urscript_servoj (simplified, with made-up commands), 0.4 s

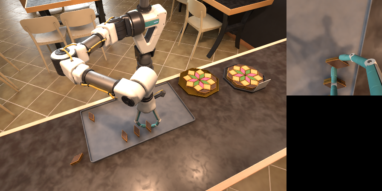R joints 111 56 -97 90 -82 91 -120, 584 -271 26, 2 4 -100, 90 -44 0, 106, tips 0 -138 177, 18 10 202, -17 9 201. Torso joints 240. Base. Camera 950 -452 721, -59 26 -77, 44 90 -4
servoj([1.9302, 0.9785, -1.6918, 1.5697, -1.4316, 1.5931, -2.0943])
rq_move(101)
set_thumb([0.000, -0.138, 0.177])
set_index([0.018, 0.010, 0.202])
set_middle([-0.017, 0.009, 0.201])
set_torso([0.240])
set_base([0.000, 0.000, 0.0000])

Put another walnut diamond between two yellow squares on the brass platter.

servoj([1.9609, 0.9703, -1.6751, 1.5617, -1.4138, 1.6352, -2.0900])
rq_move(106)
set_thumb([0.000, -0.137, 0.178])
set_index([0.015, 0.009, 0.201])
set_middle([-0.015, 0.009, 0.201])
set_base([0.000, 0.000, -0.0001])
